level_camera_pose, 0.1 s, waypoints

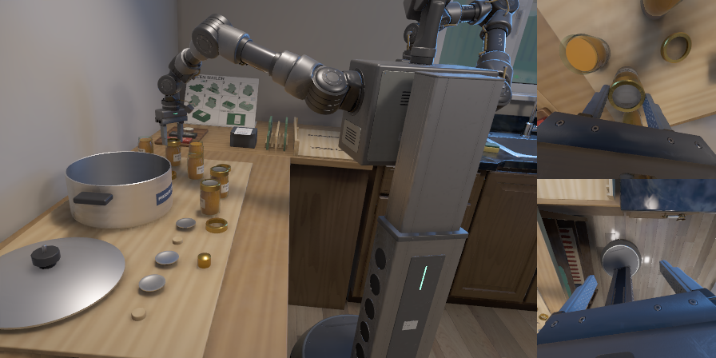R 530 172 1373, 0 100 0, 98 0 19, 110. L -340 396 1315, 0 100 0, -65 0 -76, 58. Base. Camera 508, 2 37 93, 100 -7 0
R633543593500600500598500519110 L415599579500600500435500424058 B500500500

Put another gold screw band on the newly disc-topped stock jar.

L415601579501600500403501474046 B501500500
